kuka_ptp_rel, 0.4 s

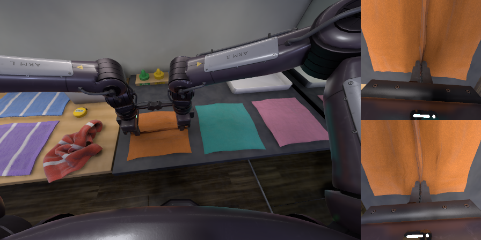R joints 115 8 -120 96 -62 22 79, 461 -5 14, 0 0 -100, 99 14 0, 2. L joints 121 41 -126 116 -67 14 78, 434 186 13, 0 0 -100, -99 -14 0, 2. Torso joints 610. Base. Head 0 52. Camera 129 1 494, 61 0 -79, 0 -100 0

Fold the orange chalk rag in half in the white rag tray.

R: PTP_REL {A1 0.44, A2 0.22, A3 0.39, A4 0.37, A5 -0.37, A6 0.27, A7 0.14}
R: GRIP(0.0)
L: PTP_REL {A1 0.46, A2 0.15, A3 0.33, A4 0.19, A5 -0.48, A6 0.44, A7 0.05}
L: GRIP(0.0)
